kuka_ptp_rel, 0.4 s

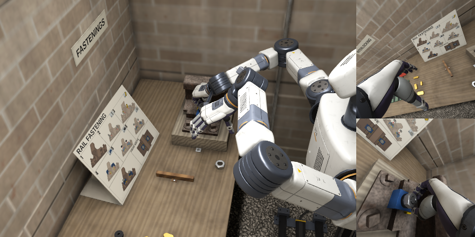R joints 63 80 -72 115 41 -84 60, 480 -493 158, -16 -31 -94, 88 -47 0, 24, tips 7 28 123, 24 70 126, 6 64 124, -10 42 57, -22 41 52. L joints 125 10 -91 106 -92 89 -85, 445 -70 399, 0 0 -100, -100 0 0, 96, tips 15 12 123, 21 -106 124, 4 -106 125, -13 -107 122, -28 -104 102. Torso joints 707. Base. Camera 458 796 1223, 8 -74 -66, -100 -6 -6

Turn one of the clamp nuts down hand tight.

R: PTP_REL {A1 -0.15, A2 0.50, A3 -0.02, A4 0.07, A5 0.12, A6 0.56, A7 -0.01}
R: GRIP(54.4)
R: SET_thumb({thumb_x 0.5, thumb_y -15.0, thumb_z 0.8})
R: SET_index({index_x 0.0, index_y 11.0, index_z 0.2})
R: SET_middle({middle_x -0.1, middle_y 9.8, middle_z 0.0})
R: SET_ring({ring_x 0.2, ring_y 0.0, ring_z 4.6})
R: SET_little({little_x 0.1, little_y 0.0, little_z 5.3})
L: PTP_REL {A1 0.19, A2 -0.55, A3 0.09, A4 -0.22, A5 0.13, A6 0.20, A7 0.24}
SET_base({forward 0.1, left 0.3, turn_left 0.10})
